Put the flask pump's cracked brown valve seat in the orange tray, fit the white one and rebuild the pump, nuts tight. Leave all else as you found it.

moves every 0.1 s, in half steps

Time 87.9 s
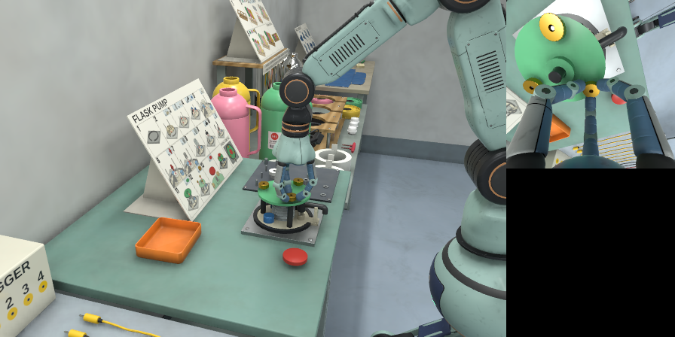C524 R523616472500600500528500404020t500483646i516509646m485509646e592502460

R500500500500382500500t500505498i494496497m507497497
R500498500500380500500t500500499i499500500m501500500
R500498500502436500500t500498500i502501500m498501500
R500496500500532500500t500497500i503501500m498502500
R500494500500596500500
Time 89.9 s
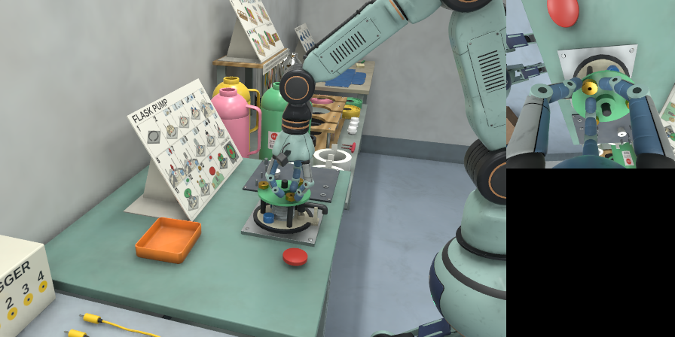C524 R523614472500600500445500584029t500477647i520511646m480512647e593501459

R500500500498616500500
R500500500500616500500
R500502500500618500500
R500502500500618502500
R500504500500616502500
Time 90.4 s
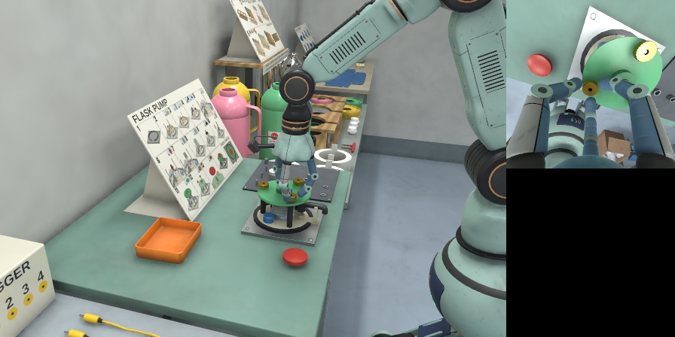C524 R523615472500600500550500587030t500477647i520512646m480512647e593501460

R500506500500618500500
R500506500498620500500t500506500i496497500m504497500
R500506500500616502500
R500504500500592502500t500506500m504497500
R500502500500542500500t500502499i499500499m501499499
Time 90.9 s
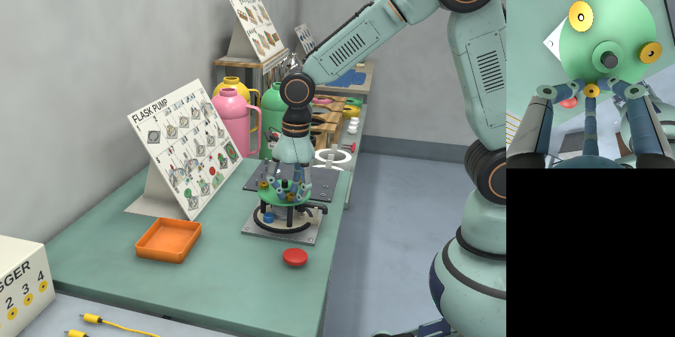C524 R523616472499600500600501508023t500482648i518509647m483510647e592502460

Rt500505497i493497497m506496497
R500502500500500500500t500509495i488495494m511494494
Rt500512495i485493493m514492493
Rt500511495
hold
hold
R502500500
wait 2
R502500500500452500500
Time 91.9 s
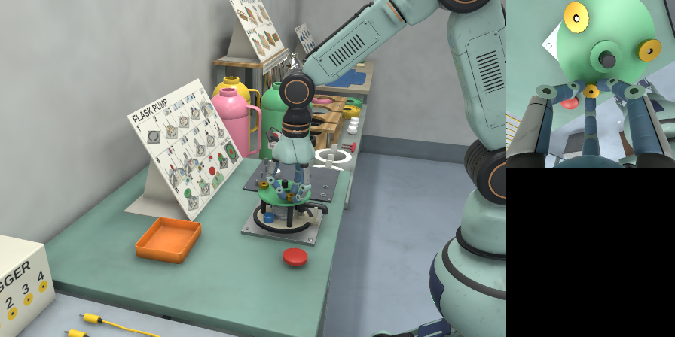C524 R523616472500600500600500507020t500483646i516509646m484509646e592502460

R502500500500402498500
R500500500502384498500
R500500500502380500500
R500500500500380500500
R500500502500380498500m515494493
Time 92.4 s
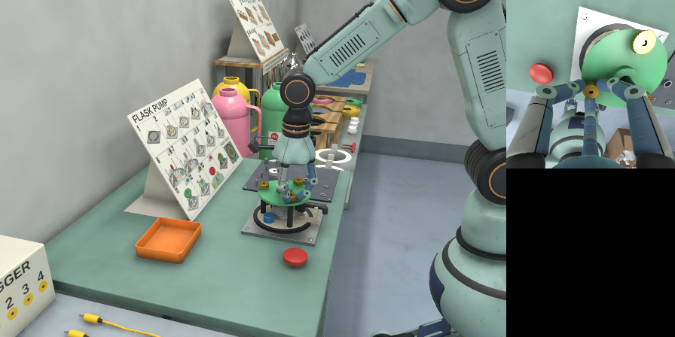C524 R523616472500600500555500583020t500483646i516509646m483509646e592502460

R500500502500382498500
R500500502500384500500
R500500502500382500500
R500500502502380500500
R500500500502382500500
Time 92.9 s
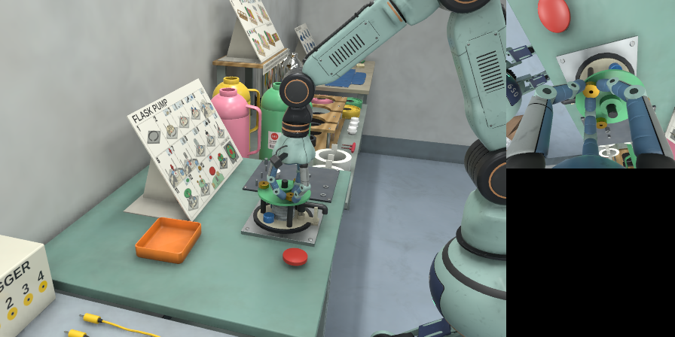C524 R524616472500600500450500586020t500483646i516509646m484509646e592502460

R498500500500382500500
R498500502500384498500
R498500500502382500500
R500500500502380500500
R500500500500382498500
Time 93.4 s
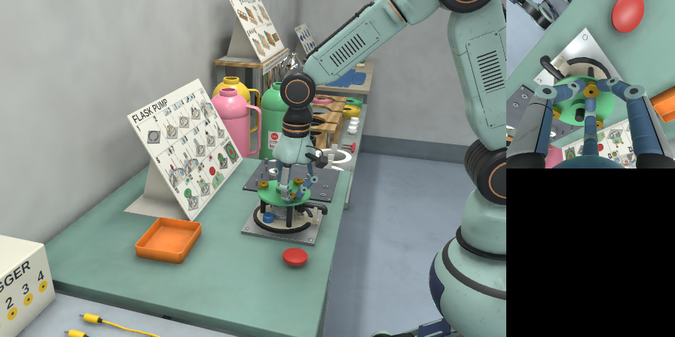C524 R523616472499600500400499492020t500483646i516509646m484509646e592502460

R500500500500384498500
R500500500502382500500
R500500500502382500500
R500500498500380498500
R500500498500380498500
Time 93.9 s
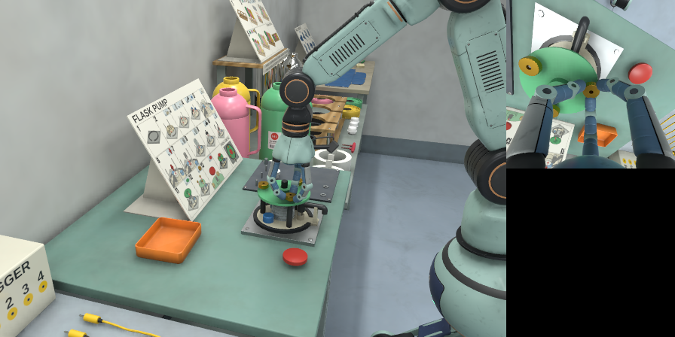C524 R523616472500600500462500407020t500483646i516509646m484509646e592502460

R500500500502382500500
R500500500502382500500
R500500500500380500500t500507497i490494495m511496495
R500500500500382500500t500503499i497498499m504499499
R502500500502400500500t500499500i501501500m499500500
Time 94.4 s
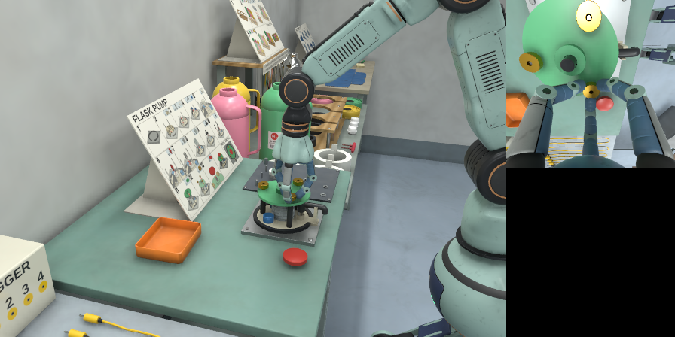C524 R523616472500600500575500433021t500483646i516510646m483510646e592502460

R502498500502480500500t500497500i503502500m498501500
R502496500500568500500t500497500m498502500
R500494500498612500500
R498494500498620500500
R500496500500616500500t500498500
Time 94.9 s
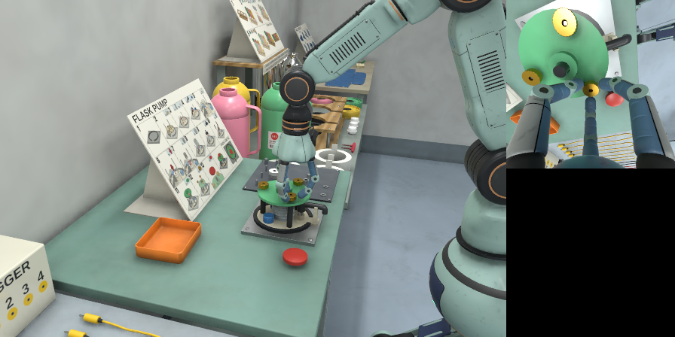C524 R523615472500600500544500410028t500479647i519511646m480511647e593502460

R500496500500618500500
R500498500500618502500
R500500500500620502500
R500500500498618500500
R500500500498618500500
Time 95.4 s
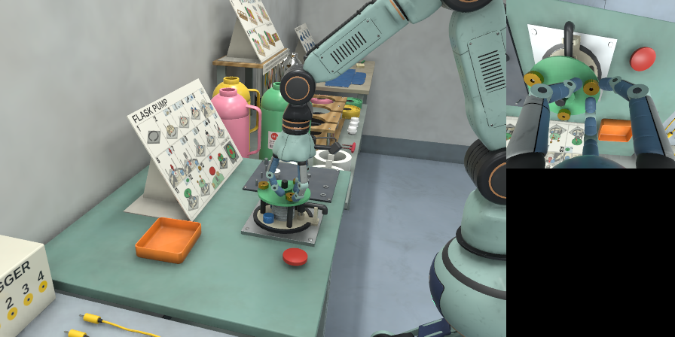C524 R523614472500600500430500428029t500477647i519511646m480511647e593501459

R500500500498618502500
R500500500500618502500
R500500500500618500500
R500500500498618500500
R500500500498618502500
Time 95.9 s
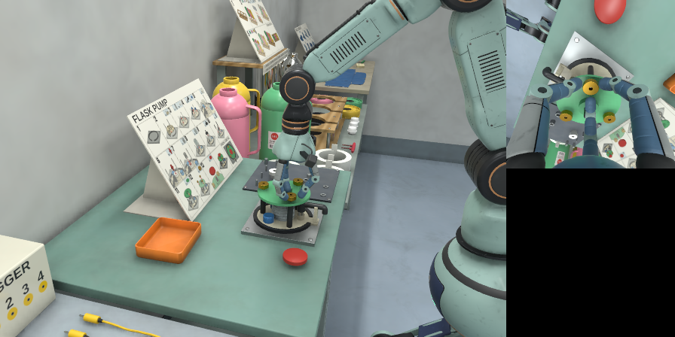C524 R523614472500600500405500531029t500477647i519511646m480511647e593501460

R500500500500618502500
R500500500500616500500
R500500500498616500500
R500500500498620502500
R500500500500620502500
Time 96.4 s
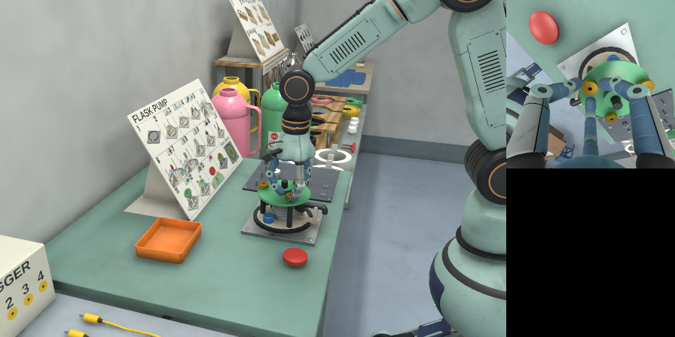C524 R523614472500600500487500599029t500477647i519511646m480511647e593501460

R500502500500616500500
R500504500498616500500
R500506500498618502500
R500506500500620502500t500505500i497498501m505497500
R500506500500618500500i497499501
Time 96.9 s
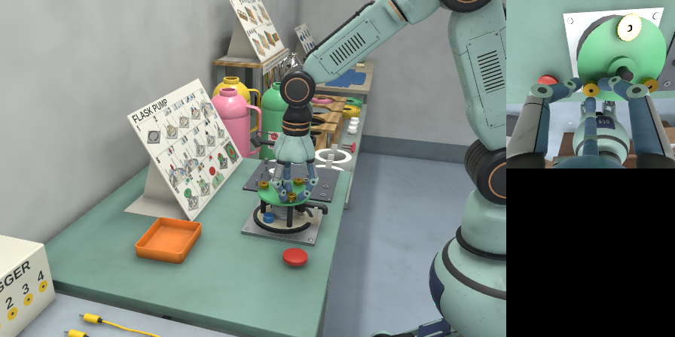C524 R523615472500600500582500557027t500478647i518510646m481511647e593502460

R500506500500602500500t500505500i496498501m505497500
R500502500500520500500t500501500i495497500m501500500
R500500500500432500500t500503498i495498497m505497497
R500502500500390500500t500508496i491495494m510494494
R500502500500382498500t500512495i487491492m515491492
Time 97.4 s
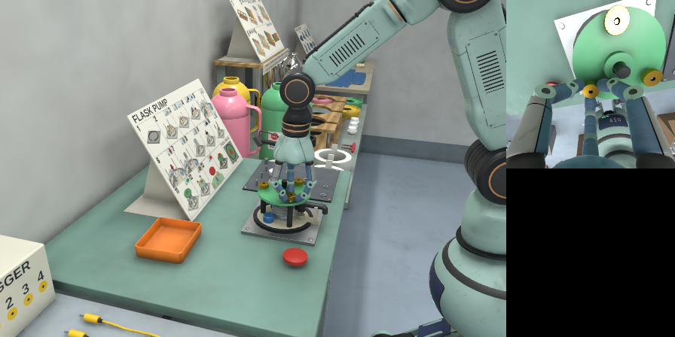C524 R523616472500600500580500561021t500482646i516510647m484509647e592502460

R500500500502382498500t500511495m515492492
R500498500502384500500
R500498500500380500500i488491493
R500500500500380500500
R500500500500382500500
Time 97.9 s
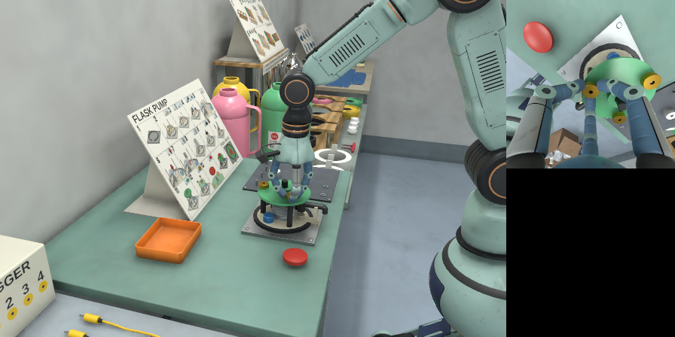C524 R523616472500600500480500598020t500482646i515510646m484509646e592502460

R500498500500382498500
R500498500502382498500
R498500500502380500500
R500500500500382500500
R500498500500384498500
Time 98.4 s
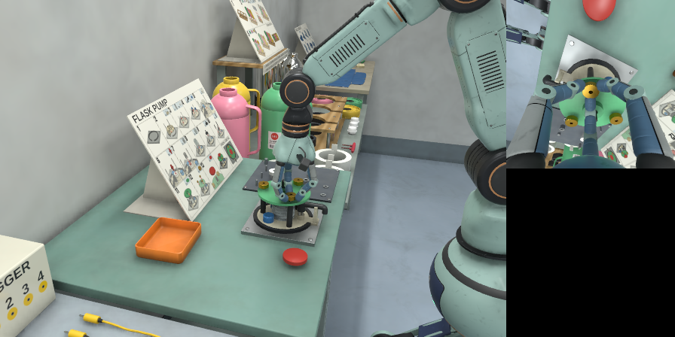C524 R523616472500600500403500525020t500482646i515510646m484509646e592502460

R500498500502384498500i488490493
R500500500502382500500
R500500500500382500500
R500498500500382498500
R500498500500382498500
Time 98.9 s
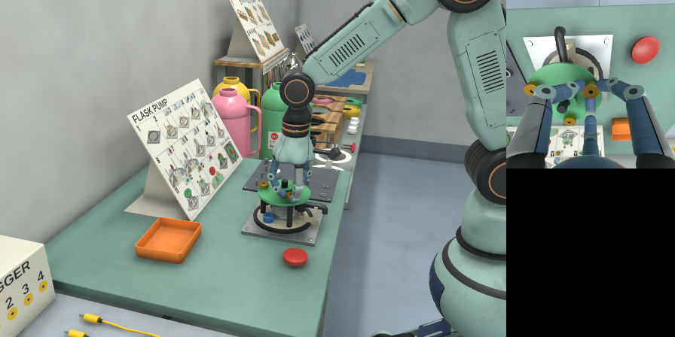C524 R523616472500600500434500425020t500482646i516509646m485509646e592502460

R500500498500380500500
R500500500502382500500
R500500500502382500500
R500500500500382500500
R500500500500382500500
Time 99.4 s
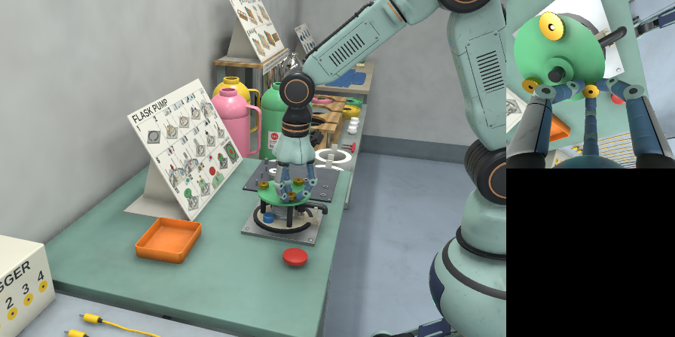C524 R523616472500600500539500408020t500482646i516509646m485509646e592502460

R500500500502382500500
R500500500502390500500
R500500500502432500500
R500500500500474500500m513492493
Rt500509496i489493495m511493495
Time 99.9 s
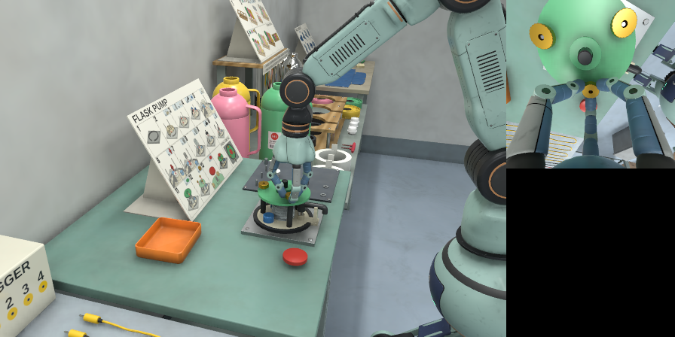C524 R523616472500600500591500460020t500482646i516509646m485509646e592502460

Rt500508497i491494496m508494496
hold
R502498500
R500496500
R500494500
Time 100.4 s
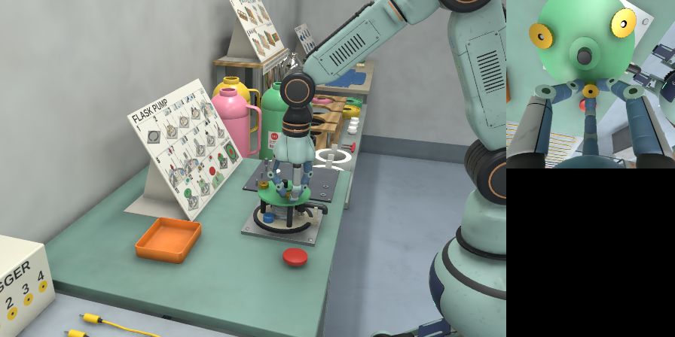C524 R523616472500600500591500459020t500482647i516509647m485509646e593502460

R500492500
hold
hold
hold
R498480498500502500500
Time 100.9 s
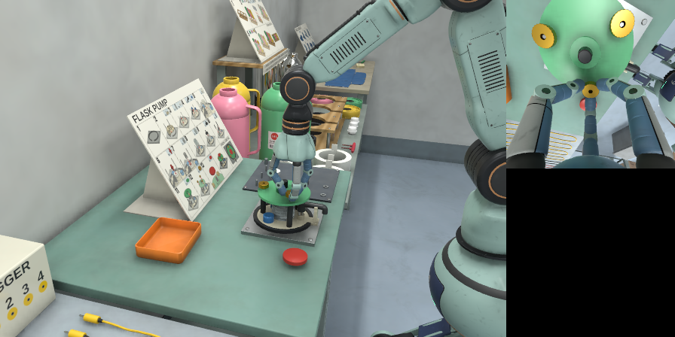C524 R523615472500600500591500459020t500482647i516509647m485509646e593501460

R494462494500510500500
R479464473500534500500
R460482450500562500500
R447510433498580500500
R442530427498592500500t500510495i489493494m510493494
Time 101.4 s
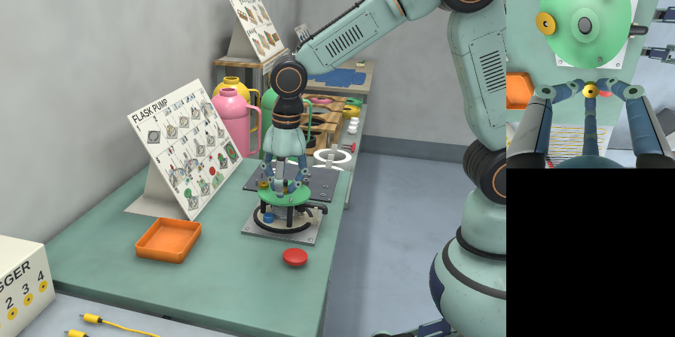C524 R517608465500600501573501431020t500482647i516509647m485509646e590502458

R438538425498598500500t500511495i487492493m512492494
R438540421498600502500t500512495
R438538423498598502500
R438538423498598502500
R438540423498600502500m512491493
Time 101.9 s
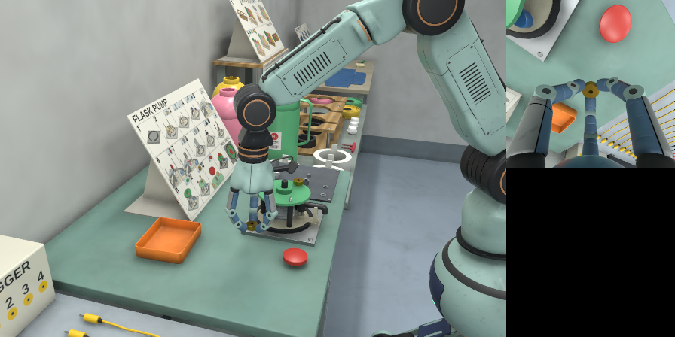C524 R499620442500600501481501402020t500482646i516509646m485509647e572512451

R440540425498598502500
R443540429498592502500
R449542435498582502500
R464548456498556502500
R481552477498532502500
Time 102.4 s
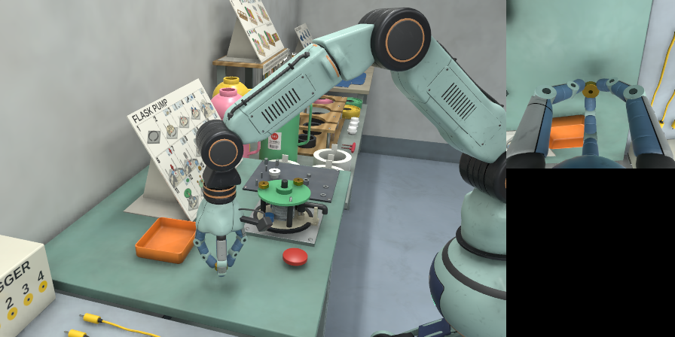C524 R485631424500600501418501443020t500482646i516509646m484508646e558526443

R492544492500514502500
R498530500t500510495i490492494m511493494
R500514502t500508496i492494496m508494496
hold
R500502500t500509496i491493495m509494495
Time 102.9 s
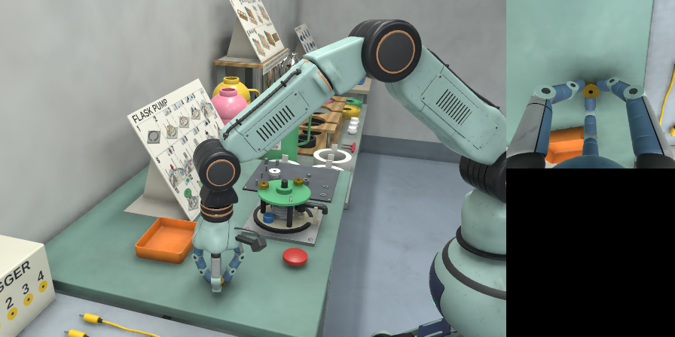C524 R484638423500600501414500449020t500482646i516509646m484508646e555529441

Rt500508497i491494496m508494496
Rt500506497i494495497m506496497
Rt500502499i498498499m502498499
Rt500499500i501501500m499500500
Rt500497500i503502500m497502500
Rt500495500i504502500m496502500
Rt500492500i507504500m493504500
Rt500492500i507504500m494504500
Rt500494500i506504500m495504500
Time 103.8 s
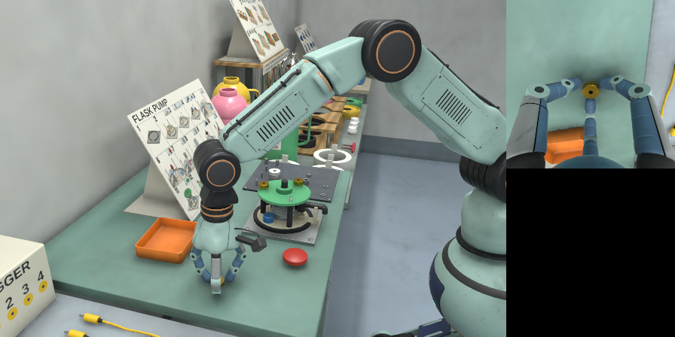C524 R484638423500600501414500448035t500474646i522513646m478512646e555529441

R500498500t500496500m498502500
R500478500
R502458502500504500500t500504499i495497499m506496498
R507442512500520500500t500509498i488493497m512493496
R515436525498538500500t500501500i499499500m501499500
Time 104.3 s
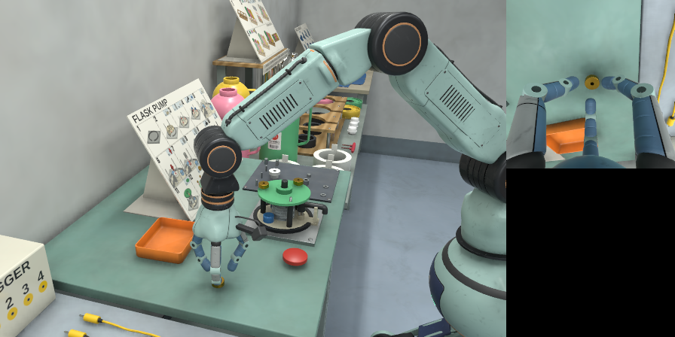C524 R485630424499600501411500454032t500474645i521512645m481511645e558525443

R528446543498566500500t500503500i496498499m503498499
R539462558500590500500t500498502i505503502m494504503
R543470566500602498500t500499501m495503502
R543474566500604498500
R543478566500604500500
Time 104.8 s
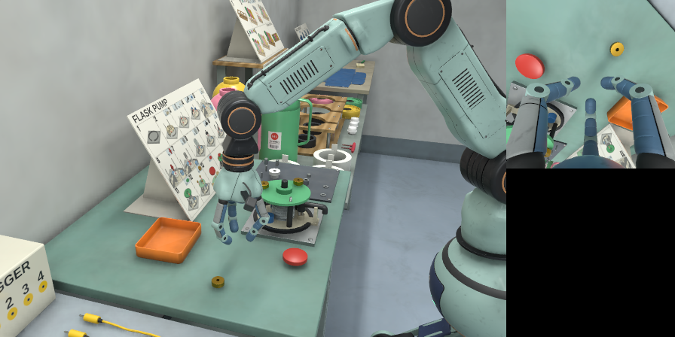C524 R493620437500600500403500524035t500474646i522513646m478513647e570514450

R543478566500606500500
R543476566498606500500
R543476566500604500500
R543476566500604498500
R543476564500604498500
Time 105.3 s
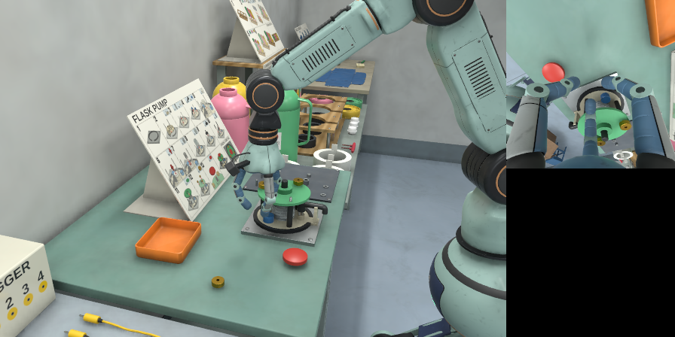C524 R505614455499600500467500595037t500474646i523513647m477513647e581507457

R543478566500602500500
R543476566500604500500
R543476568500606500500
R543476566500604500500
R543476566500604498500
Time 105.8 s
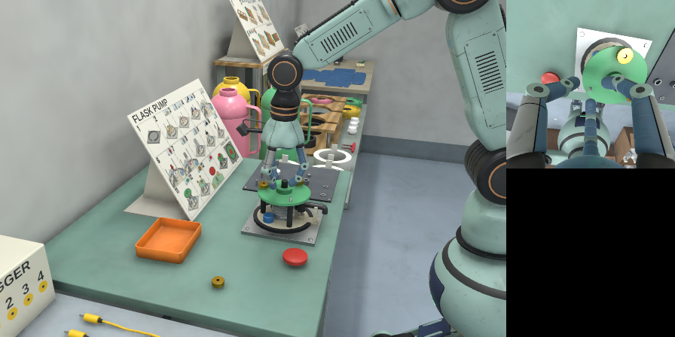C524 R517607474499600500561501579037t500474646i523513647m477513647e593502460

R543476564500602498500
R543476566500606500500
R541482564500600500500
R532506548502576498500
R520532531502550498500
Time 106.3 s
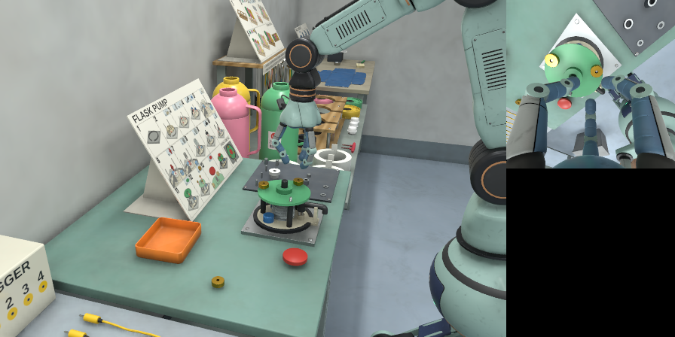C524 R529603492499600500600501491037t500474646i523513647m477513647e599499461

R509544514500524498500
R502544504
R500528500502500500500
hold
hold
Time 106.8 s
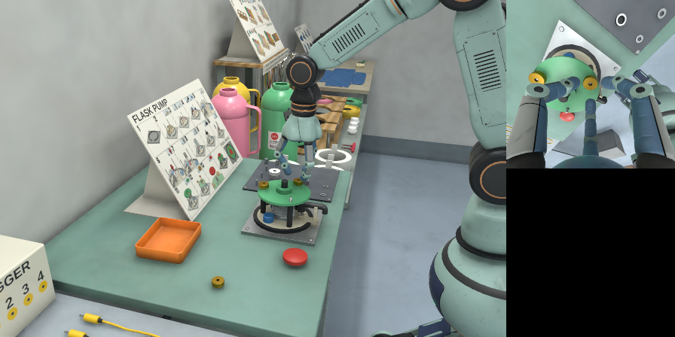C524 R530611494500600500598500480037t500474646i523513647m477513647e596501463

hold
R498512500
R498522500
R498526500
R498522500
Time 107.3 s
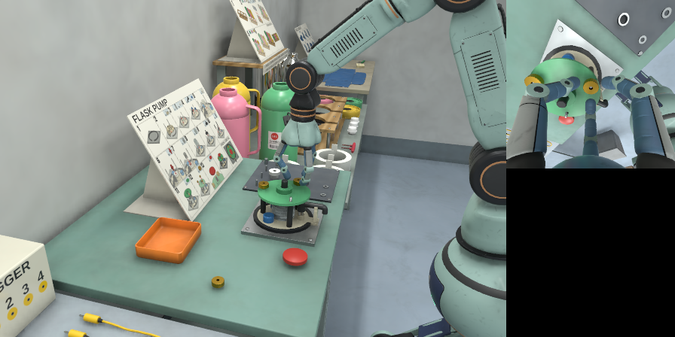C524 R530615494500600500598500480037t500474646i523513647m477513647e594502464

R500514500
hold
hold
Rt500506500i495497500m506497500
Rt500512500i490494500m511494500
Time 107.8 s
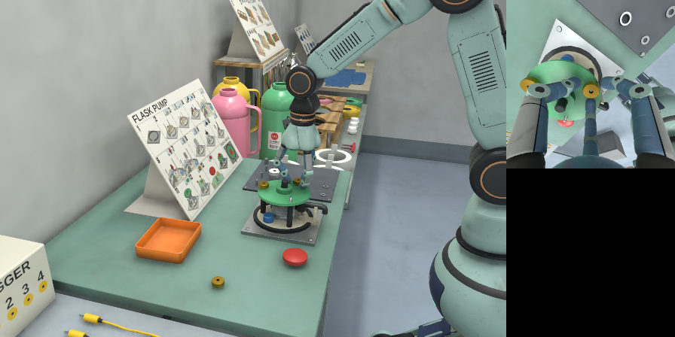C524 R530617494500600500598500480031t500477647i521512647m479512647e593502464

Rt500511500i490494500
Rt500505498i493496497m507496497
Rt500508495i488493493m513492492
Rt500512493i484491490m517490489
Rm515490490
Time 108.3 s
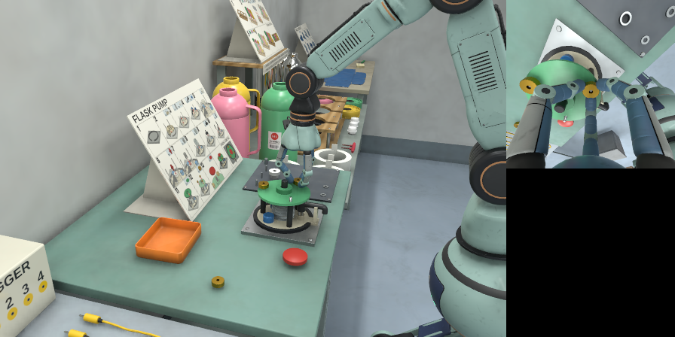C524 R530617494500600500598500480020t500482646i516509646m485509646e593502464

Rt500511495m515491492
Ri485493492m514491492
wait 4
R498496500
hold
hold
hold
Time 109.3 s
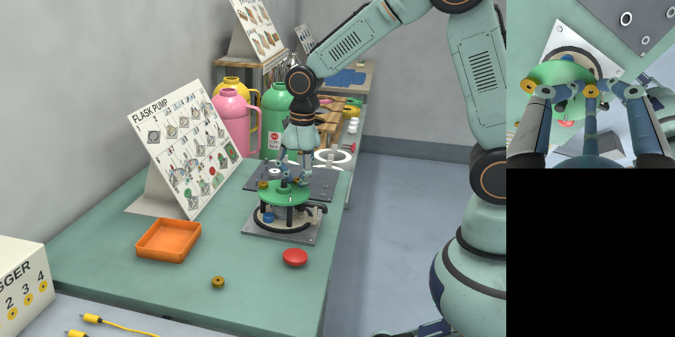C524 R529617494500600500598500480020t500482646i516509646m485509646e593502464

R500500500500450500500
R500498500500400500500
R500498500500386500500t500512494i485491491m516491491
R500498500500382500500t500514493i484489490m519490489
R500500500500382498500t500515492i482487488m522490487
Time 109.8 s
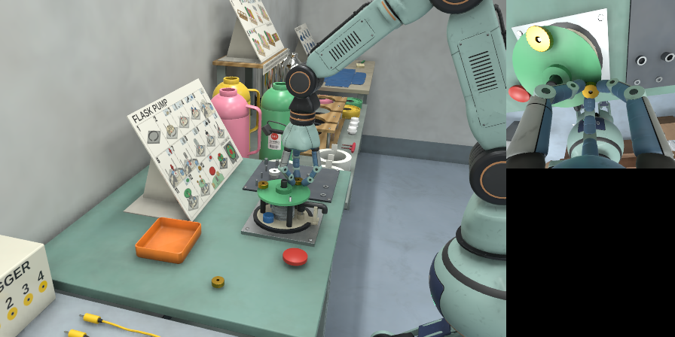C524 R529617494500600500575500566019t500482646i515510646m483507646e593502464

R500498500502380498500t500516492
R500498500502380500500
R500498500500382500500m523489486
R500498502500382500500
R500498502500384500500
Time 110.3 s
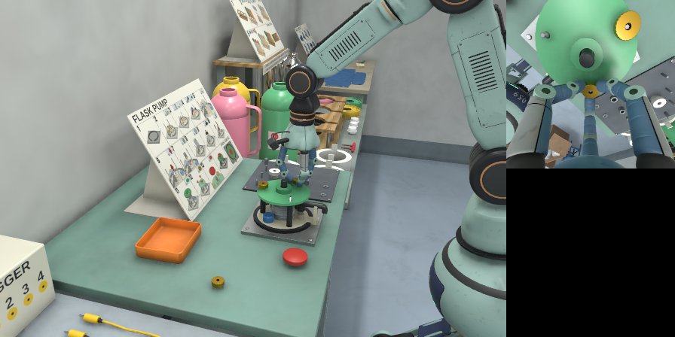C524 R529617494500600500474500596019t500483646i515509646m484508646e593502464

R500498500500382498500
R500498500502382498500
R500498500502382500500
R500498500500384500500
R500498500500380498500i482486488m523490487
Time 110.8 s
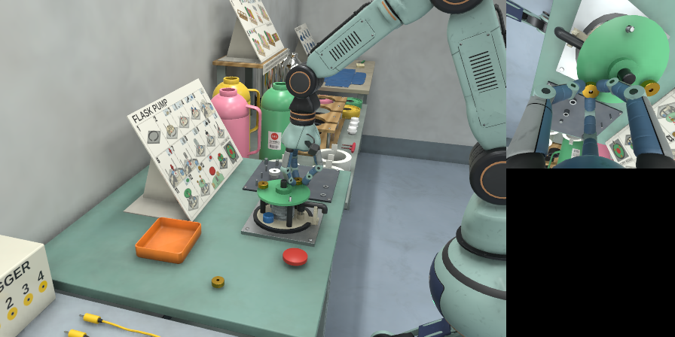C524 R529616494500600500402500520019t500483646i515509646m484508646e593502464

R500498500500382500500
R500498500500380500500
R500498500502384500500
R500500500502382500500
R500498500500382498500
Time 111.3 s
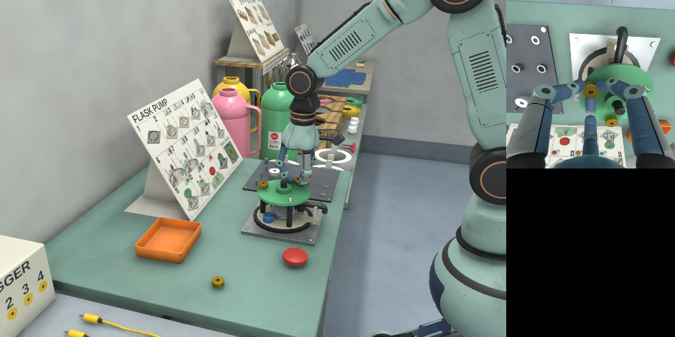C524 R529617494500600500440500420019t500483646i516508646m485509646e593502464

R500498500500382498500
R500498500502382500500
R500498500502382500500
R500498500500384500500t500512494i485490492m516491491
R500498500500380500500t500504498i495497497m506497497
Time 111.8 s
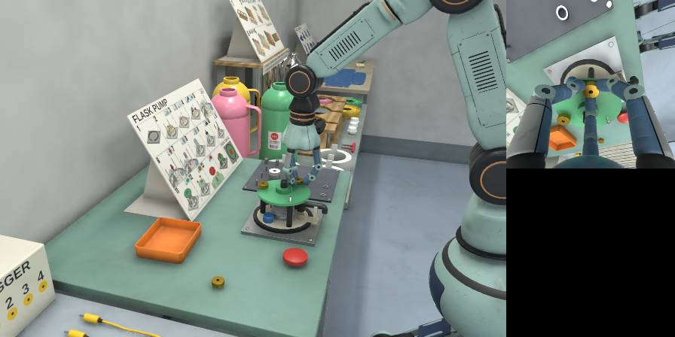C524 R529616494500600500535500406019t500483646i516508646m485509646e593502464

R500498500500398500500t500499500i501500500m499501500
R500496500500480500500t500497500i503501500m498502500
R500494500500570500500
R500492500500610500500
R500492500500618500500
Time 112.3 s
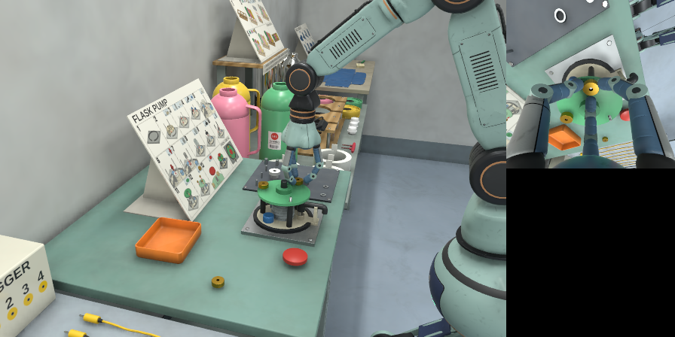C524 R529615494500600500529500404025t500479646i519510646m482510646e593502464

R500496500500618500500m498501500
R500498500500618500500t500499500i500501500
R500500500500618502500i501501500
R500500500498618502500t500498500
R500500500498616500500t500499501
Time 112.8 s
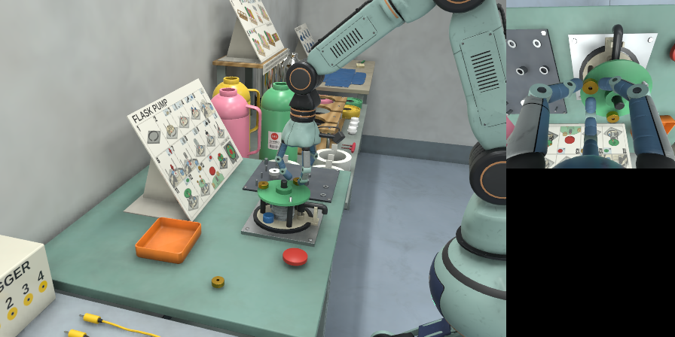C524 R529615494500600500427500432028t500478646i519511646m481511646e594502464

R500500500500616500500t500499501i500501501
R500500500500616500500
R500500500498618502500
R500500500498618502500
R500500500500618500500
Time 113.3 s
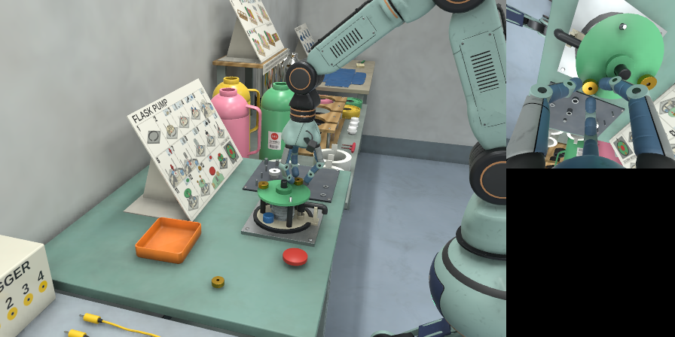C524 R529615494500600500411500546029t500477647i519512647m481511646e594502464

R500500500500618500500
R500500500500618502500
R500500500500620502500
R500500500498618502500
R500500500498618500500
